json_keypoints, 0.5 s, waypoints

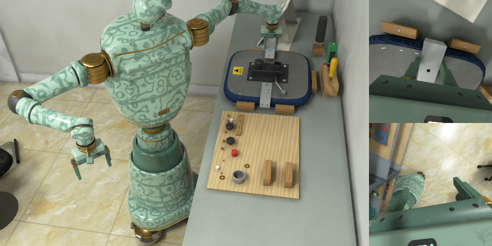R 358 -407 202, -1 0 -100, 0 -100 0, 110. L -64 787 98, 0 1 -100, 67 74 1, 49. Base. Camera 1500 -601 1367, -67 35 -66, 51 86 -6
{"right": {"points": [358.6, -407.2, 322.4, 357.6, -342.1, 202.5, 358.0, -472.1, 202.4]}, "left": {"points": [-64.6, 785.4, 217.5, -41.1, 812.5, 97.8, -87.6, 761.0, 97.2]}, "base": [0.0, 0.0, 0.000]}

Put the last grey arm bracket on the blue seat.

{"right": {"points": [359.2, -407.1, 322.1, 358.2, -342.0, 202.2, 358.6, -472.0, 202.1]}, "left": {"points": [-64.5, 785.7, 206.2, -44.4, 808.6, 86.4, -84.2, 764.6, 86.0]}, "base": [-0.1, 0.1, 0.000]}
